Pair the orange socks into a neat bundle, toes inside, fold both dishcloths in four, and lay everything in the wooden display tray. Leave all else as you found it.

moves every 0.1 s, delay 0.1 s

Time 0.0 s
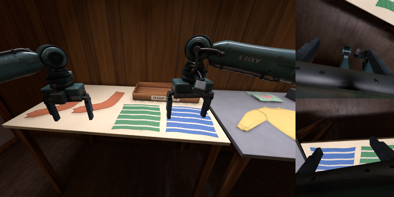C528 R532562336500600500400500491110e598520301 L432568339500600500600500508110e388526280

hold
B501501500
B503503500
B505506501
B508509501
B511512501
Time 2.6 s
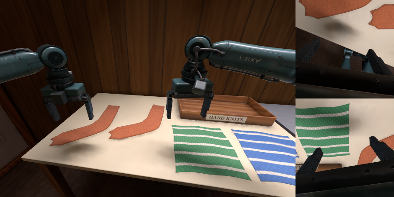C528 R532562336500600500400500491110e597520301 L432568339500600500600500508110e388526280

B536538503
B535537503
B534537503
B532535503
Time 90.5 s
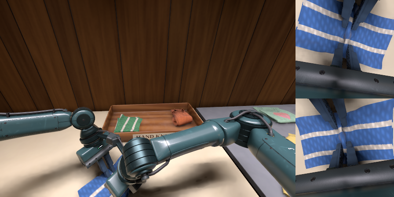C528 R477606305468592523559501581009e567556316 L468606312531592477441500419010e388543285

R501504501499500499495 L500505501500500500495
hold
hold
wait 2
R501491501500501499500 L500491501500501500500
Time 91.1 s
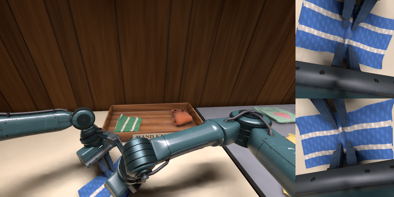C528 R477606305468592523559501581009e567556316 L468606312531592477441500419009e388543285

R501478501 L500478501
R500468501 L501469501
R500469500 L500469500
R500481500 L500481500499500500500
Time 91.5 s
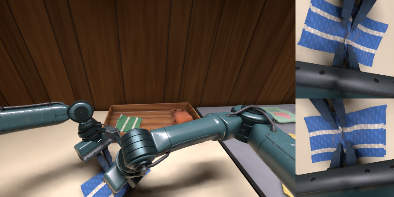C528 R478598305469592523559500580009e567552316 L468598312531592477441500420008e388540284

hold
hold
hold
L500500500
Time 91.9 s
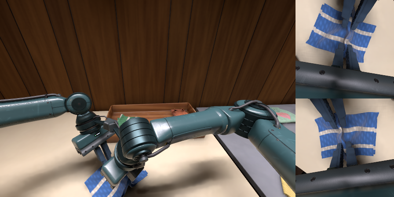C528 R478593305469592523559500580009e567549316 L468593312531592476441499420008e388538284

hold
R500491500 L501490500e500492499
R501473501500499501500 L501473501501499500500e501484498
R507464505501496501500 L506464504501496499500
R517467513501491500500 L515467510501491499500
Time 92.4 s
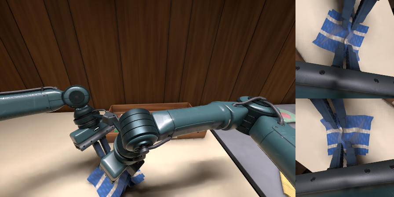C528 R478586305468592523558500581009e567546316 L468586313532592478442501419008e389535283

R527476521501486499500 L524476516501486499500
R535481526502483499500 L531481519501483499500
R538483528503481499500 L534483521502481499500e522484514
R539484529503480499500 L536483522502480499500e524482513
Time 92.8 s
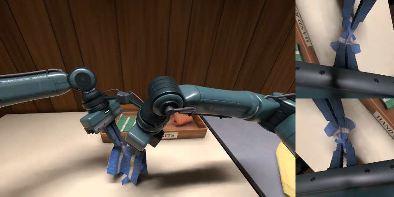C528 R490575315465592518540498592009e581543313 L479575319537592487460502408004e394529287

R539484530502479499500 L536483522502480499500e525482512
R539485530502479499500 L535484522503480500500
R538484530503480499500 L536483522503480500500
R538485529503480499500 L536483522502479500500
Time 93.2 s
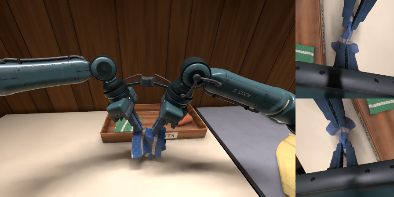C528 R507568328461592509510495599009e596544307 L495568329539592502489506401004e405522293

R529488523502484499500 L528487517502484500500
R514494511 L513494508
L501499502501498499500
hold
